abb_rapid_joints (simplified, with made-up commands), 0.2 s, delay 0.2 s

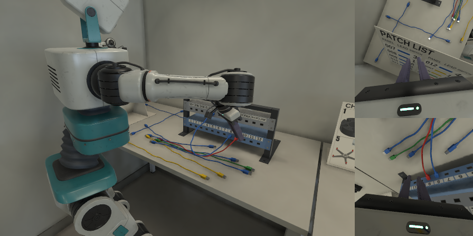R joints 90 47 -105 100 -124 70 85, 585 -286 114, 46 -19 -87, 38 92 0, 20. L joints 139 91 -121 87 -77 94 135, 414 525 269, 24 -24 -94, -70 -71 0, 23. Torso joints 344. Base. Camera -152 -754 530, 58 73 -36, 78 -62 0
T_ROB_R: MoveAbsJ [90.1,47.4,-104.7,100.0,-123.5,70.2,84.8], v10, fine, tool0;
T_ROB_R: g_MoveTo 20.3;
T_ROB_L: MoveAbsJ [138.6,90.5,-121.2,87.5,-76.6,93.8,135.0], v10, fine, tool0;
T_ROB_L: g_MoveTo 23.5;
Set_torso [344.2];
Set_base [0.0,0.0,0.0];

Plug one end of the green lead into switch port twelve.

T_ROB_R: MoveAbsJ [85.7,40.7,-102.3,91.9,-122.7,84.9,111.7], v200, fine, tool0;
T_ROB_R: g_MoveTo 23.3;
